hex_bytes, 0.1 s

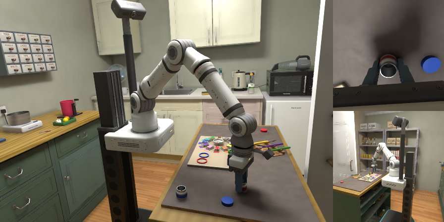R 235 454 671, 0 100 0, -63 0 -78, 37. Base. Camera 486, -2 24 97, 100 7 0

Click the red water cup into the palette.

7FB7FD7C8800800800C1D800800800
